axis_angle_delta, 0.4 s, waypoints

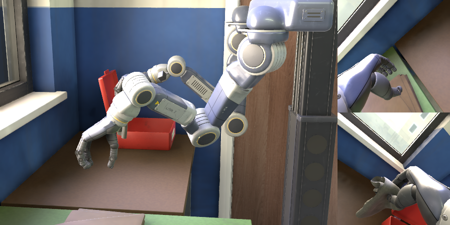R 513 -191 1021, 47 -2 -88, 88 -2 48, 12, tips 15 30 124, 21 58 126, 4 57 126, -13 53 123, -28 52 110. L 505 263 951, 0 0 -100, -99 15 0, 42, tips 15 -18 124, 21 -76 126, 4 -75 125, -12 -76 122, -28 -78 109. Base. Camera 271 1365 1362, 4 -97 -24, -100 -5 0

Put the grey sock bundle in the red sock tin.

right position: -1.0 -9.9 0.1; rotation: 0.00 -0.99 -0.13 5.7; gripper: 0.0; thumb: 0.1 1.5 -0.4; index: 0.0 -1.1 -0.4; middle: 0.0 -0.5 -0.2; ring: 0.0 -0.2 -0.1; little: 0.0 0.0 0.0
left position: 0.0 0.0 0.0; rotation: -0.13 -0.36 0.92 0.6; gripper: 4.3; thumb: 0.0 0.0 0.0; index: 0.0 0.0 0.0; middle: 0.0 -0.1 0.0; little: 0.0 0.0 -0.1
base: 0.0 0.0 0.0
